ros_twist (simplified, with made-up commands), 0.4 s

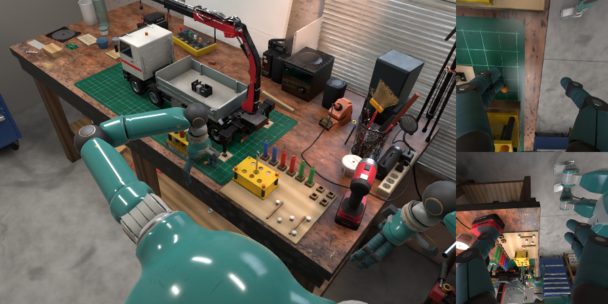R 360 -191 989, 4 33 -94, -99 12 0, 110, tips 0 -64 146, 12 63 147, -12 63 147. L 417 372 844, 0 -1 -100, -99 13 0, 95, tips 0 57 145, 12 -56 147, -12 -55 147. Base. Camera -227 -184 1735, 60 41 -69, 57 -82 0

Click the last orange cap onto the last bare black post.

right_twist: {linear: {x: 0.000, y: 0.000, z: 0.000}, angular: {x: 0.00, y: 0.00, z: 0.00}}
right_gripper: {position: 0.110}
right_thumb: {thumb_x: 0.000, thumb_y: 0.000, thumb_z: 0.000}
right_index: {index_x: 0.000, index_y: 0.000, index_z: 0.000}
right_middle: {middle_x: 0.000, middle_y: 0.000, middle_z: 0.000}
left_twist: {linear: {x: -0.003, y: 0.018, z: 0.008}, angular: {x: 0.00, y: 0.00, z: 0.00}}
left_gripper: {position: 0.096}
left_thumb: {thumb_x: 0.000, thumb_y: 0.000, thumb_z: 0.000}
left_index: {index_x: 0.000, index_y: 0.000, index_z: 0.000}
left_middle: {middle_x: 0.000, middle_y: 0.000, middle_z: 0.000}
cmd_vel: {linear: {x: 0.000, y: 0.000}, angular: {z: 0.000}}
